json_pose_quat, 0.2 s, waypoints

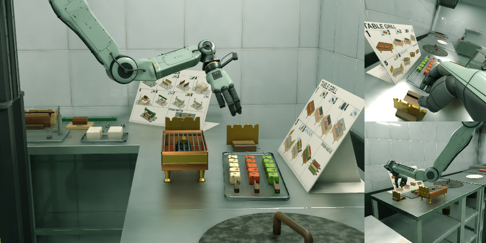R 714 56 145, 35 -6 -93, -5 -100 5, 18, tips 19 37 149, 31 74 150, 8 75 150, -13 48 80. Base. Camera 422 -1759 529, 5 97 -23, 100 -6 -1
{"arm": {"position": [0.714, 0.056, 0.145], "rotation": [0.028, 0.983, -0.020, 0.180], "gripper": 0.018, "thumb": [0.019, 0.037, 0.149], "index": [0.031, 0.074, 0.150], "middle": [0.008, 0.075, 0.150], "ring": [-0.013, 0.048, 0.080]}, "base": [0.000, 0.000, 0.000]}

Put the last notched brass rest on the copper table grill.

{"arm": {"position": [0.737, 0.070, 0.129], "rotation": [0.035, 0.984, -0.023, 0.174], "gripper": 0.019}}
